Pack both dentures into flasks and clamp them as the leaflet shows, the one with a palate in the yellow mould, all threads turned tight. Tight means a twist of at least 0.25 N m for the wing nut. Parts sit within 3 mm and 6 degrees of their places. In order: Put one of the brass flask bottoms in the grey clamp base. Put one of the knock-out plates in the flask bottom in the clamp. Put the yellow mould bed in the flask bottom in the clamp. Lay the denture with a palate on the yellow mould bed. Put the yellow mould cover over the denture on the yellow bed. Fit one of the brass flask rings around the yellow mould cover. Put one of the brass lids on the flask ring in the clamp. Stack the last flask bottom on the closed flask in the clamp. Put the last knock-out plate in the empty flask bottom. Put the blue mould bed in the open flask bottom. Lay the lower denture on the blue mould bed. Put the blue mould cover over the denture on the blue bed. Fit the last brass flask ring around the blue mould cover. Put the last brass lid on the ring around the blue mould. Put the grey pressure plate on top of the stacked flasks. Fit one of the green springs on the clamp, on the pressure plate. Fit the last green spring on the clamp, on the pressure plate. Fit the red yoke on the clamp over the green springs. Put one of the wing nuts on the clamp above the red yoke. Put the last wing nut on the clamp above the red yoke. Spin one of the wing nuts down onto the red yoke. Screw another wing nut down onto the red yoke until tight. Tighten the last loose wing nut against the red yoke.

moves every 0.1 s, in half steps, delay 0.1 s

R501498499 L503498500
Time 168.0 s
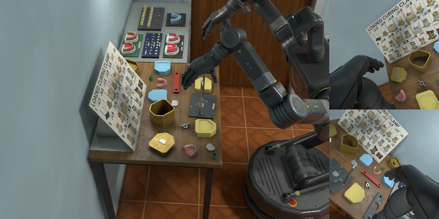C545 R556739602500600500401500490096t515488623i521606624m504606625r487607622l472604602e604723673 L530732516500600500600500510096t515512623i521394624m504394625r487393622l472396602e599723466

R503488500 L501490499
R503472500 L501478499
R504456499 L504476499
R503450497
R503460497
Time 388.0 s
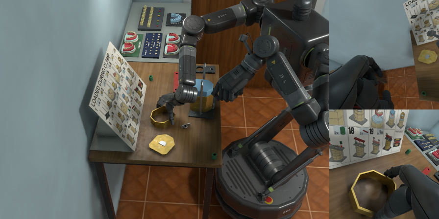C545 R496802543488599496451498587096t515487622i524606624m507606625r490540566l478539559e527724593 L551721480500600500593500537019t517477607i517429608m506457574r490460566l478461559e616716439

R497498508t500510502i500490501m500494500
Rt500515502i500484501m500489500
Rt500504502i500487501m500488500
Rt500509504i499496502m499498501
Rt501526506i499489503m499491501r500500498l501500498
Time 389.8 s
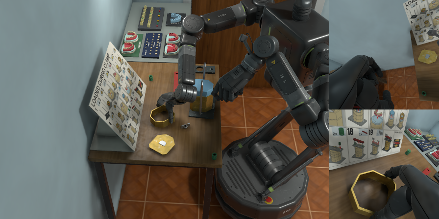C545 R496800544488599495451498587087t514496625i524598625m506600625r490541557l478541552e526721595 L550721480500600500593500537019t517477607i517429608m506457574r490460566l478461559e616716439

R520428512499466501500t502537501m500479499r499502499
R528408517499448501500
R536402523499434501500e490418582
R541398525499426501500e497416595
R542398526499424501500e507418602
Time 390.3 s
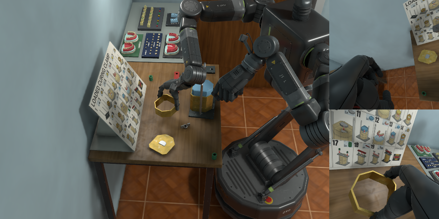C545 R502781547489599490421498561087t514496625i524597625m506599626r490543556l478542551e524704612 L551721480500600500593500537019t517477607i517429608m506457574r490460566l478461559e616716439

R541400525499426501500e514432603
R541398525497426500500e523442609
R541400525497426500500e530454616
R539396523497424500500e538460619
R539408523497426500500e541478611
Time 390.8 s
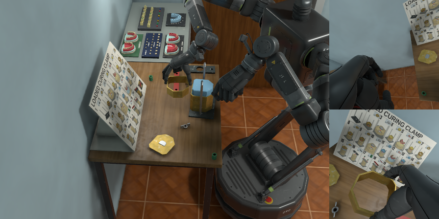C545 R512756553497599484400497501087t514496625i524597625m506599626r490543556l478542551e530690640 L551721480500600500593500536019t517477607i517429608m506457574r490460566l478461559e616716439

R539422523497424500500e541498605
R539440523497424500500e538514594
R539456523496424499500e537520581
R539468520497426497500
R539472520497426497500
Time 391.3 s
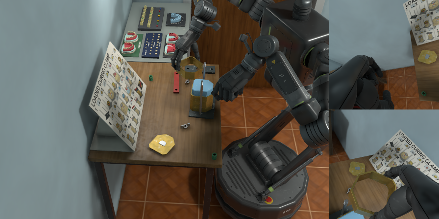C545 R523741558509598484420497440087t514496625i524597625m506599626r490543556l478542551e539692662 L550721480500600500593500537019t517477607i517429608m506457574r490460566l478461559e616716439

R538484519499426499500
R538504519499426499500
R532540516499440499500t502537501i498476501
R521582510499460499500e496540507
R511604506500480497500e492540500
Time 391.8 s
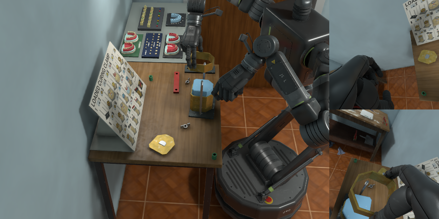C545 R531744563517598490467496406087t514495625i524597625m506599626r490543556l478542551e541702668 L551721480500600499593500537019t517477607i517429608m506457574r490460566l478461559e616716439

R507604502e490534496
R504584501500496500500
R504560501500498500500
R503532500
R503510500
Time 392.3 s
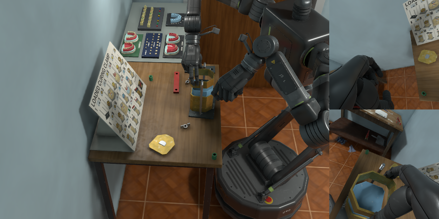C545 R532766563519598492473497404087t514495625i523597625m506599626r490543556l478542551e539708667 L550721480500600499593500537019t517477607i517429608m506457574r490460566l478461559e616716439

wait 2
Rt502536501
hold
R503498500
R503502500
R504506499
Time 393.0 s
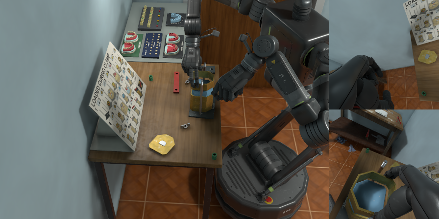C545 R533767563519598491473497404087t514495625i523597625m506599626r490543556l478542551e539709667 L550721480500600499593500537019t517477607i517429608m506457574r490460566l478461559e616716439

R503508500499502499500
R503508500
R501508501
R501506501
R501508501
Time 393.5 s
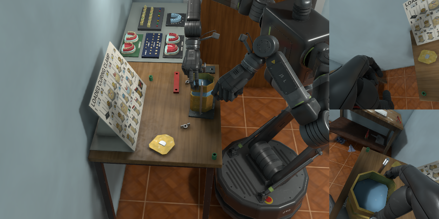C545 R533770563519598491472496404087t514495625i523597625m506599626r490543556l478542551e539710667 L550721480500600499593500537019t517477607i517429608m506457574r490460566l478461559e616716439

R503508500
R503508500
R503508500t502535501
R501508501
R501506501
